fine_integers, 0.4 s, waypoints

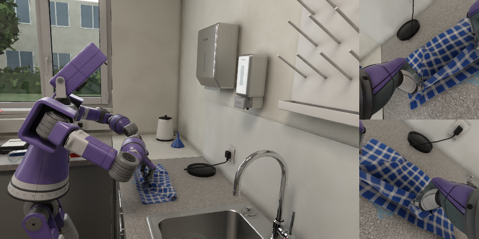R 404 1 954, -25 1 -97, 97 -3 -25, 0, tips 32 49 122, 21 51 126, 5 39 120, -13 47 122. L 400 202 961, -26 0 -97, -97 0 26, 0, tips 17 -43 124, 22 -52 126, 2 -47 124, -13 -47 122. Camera 220 -1231 1524, 28 94 -19, 96 -28 4
40355,60,95449,-21148,-20543,2488,0,3211,4915,12177,2147,5127,12594,474,3936,12041,-1252,4714,12169,40032,20245,96076,20838,-20792,-2710,0,1672,-4265,12438,2244,-5240,12626,243,-4678,12413,-1269,-4693,12157

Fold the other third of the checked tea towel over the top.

40383,113,95223,-21196,-20525,2512,6,1596,4110,12277,2133,5665,12586,371,5524,12446,-1251,5591,12164,40034,20345,96058,20852,-20798,-2716,0,1997,-7638,10564,1832,-2767,11375,468,-3921,11970,-1271,-4781,12161
